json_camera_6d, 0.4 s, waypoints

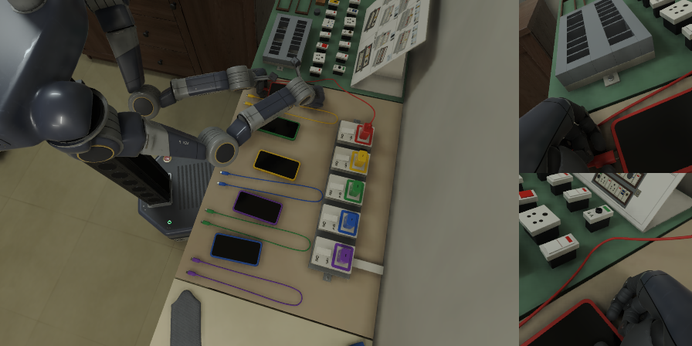R 174 -287 1090, -23 -1 97, 95 -22 22, 15, tips 19 25 103, 17 67 107, 7 44 73, -10 40 64, -21 40 58. L 23 -320 1115, 28 39 88, -13 92 -36, 7, tips 17 -31 106, 18 -63 107, 7 -43 74, -10 -40 66, -22 -39 59. Base. Camera 920, -4 -36 -93
{"right": {"position": [0.174, -0.287, 1.090], "rotation": [-0.210, -0.976, -0.063, 0.949, -0.219, 0.224], "gripper": 0.015, "thumb": [0.019, 0.025, 0.103], "index": [0.017, 0.067, 0.107], "middle": [0.007, 0.044, 0.073], "ring": [-0.010, 0.040, 0.064], "little": [-0.021, 0.040, 0.058]}, "left": {"position": [0.023, -0.320, 1.115], "rotation": [0.949, 0.015, -0.314, -0.135, 0.922, -0.363], "gripper": 0.007, "thumb": [0.017, -0.031, 0.106], "index": [0.018, -0.063, 0.107], "middle": [0.007, -0.043, 0.074], "ring": [-0.010, -0.040, 0.066], "little": [-0.022, -0.039, 0.059]}, "base": [0.000, 0.000, 0.000]}

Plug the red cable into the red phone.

{"right": {"position": [0.171, -0.282, 1.098], "rotation": [-0.211, -0.976, -0.057, 0.948, -0.219, 0.230], "gripper": 0.022, "thumb": [0.016, 0.021, 0.106], "index": [0.016, 0.072, 0.107], "middle": [0.007, 0.044, 0.075], "ring": [-0.010, 0.040, 0.066], "little": [-0.021, 0.040, 0.060]}, "left": {"position": [0.022, -0.319, 1.116], "rotation": [0.862, 0.045, -0.504, -0.247, 0.907, -0.341], "gripper": 0.002, "thumb": [0.017, -0.035, 0.106], "index": [0.019, -0.058, 0.108], "middle": [0.007, -0.044, 0.073], "ring": [-0.010, -0.040, 0.066], "little": [-0.021, -0.039, 0.059]}, "base": [0.000, 0.000, 0.000]}
